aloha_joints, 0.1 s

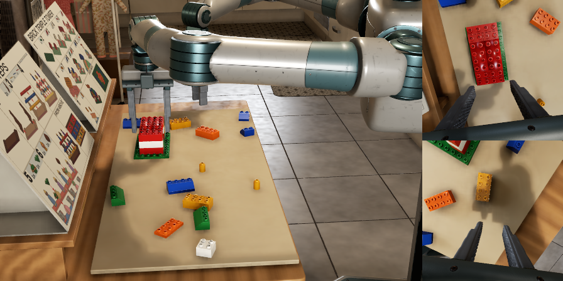R joints 99 46 -104 105 95 -82 25, 593 -263 78, -1 0 -100, 54 -84 -1, 43. L joints 95 15 -96 79 -84 86 -15, 674 30 101, 0 0 -100, -98 -19 0, 75. Torso joints 628. Base. Camera 289 1445 711, 14 -90 -41, -99 -15 -2
[1.665, 0.261, -1.676, 1.383, -1.474, 1.505, -0.269, 0.59, 1.731, 0.807, -1.810, 1.839, 1.650, -1.425, 0.442, 0.34, 0.628, 0.000, 0.000, 0.000]

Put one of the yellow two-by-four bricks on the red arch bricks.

[1.683, 0.386, -1.671, 1.557, -1.473, 1.513, -0.281, 0.59, 1.701, 0.689, -1.798, 1.734, 1.648, -1.414, 0.453, 0.34, 0.628, 0.000, 0.000, 0.000]
